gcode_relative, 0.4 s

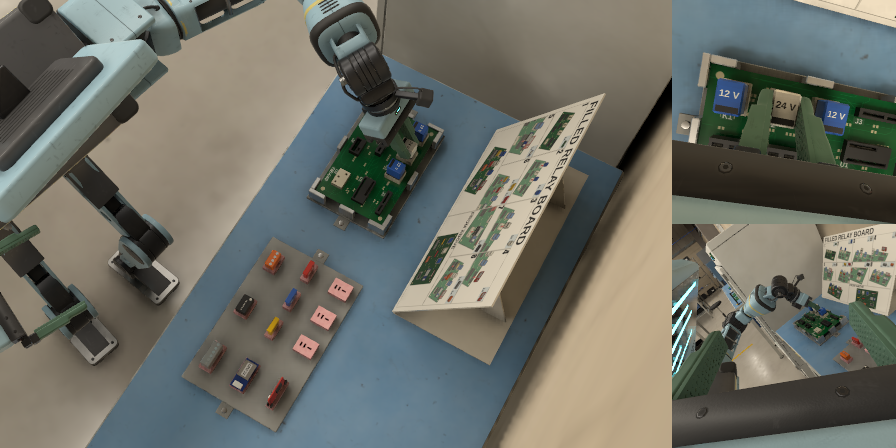R 416 -125 402, 20 98 -7, 93 -21 -30, 110. L 545 490 68, 45 10 -89, 21 -98 -1, 21. Base. Camera 989 -194 1591, -26 29 -92, 74 68 0

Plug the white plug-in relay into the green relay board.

T2 G91 G1 X2.2 Y0.1 Z-14.3 A0.0 B0.0 C0.0 S11.8
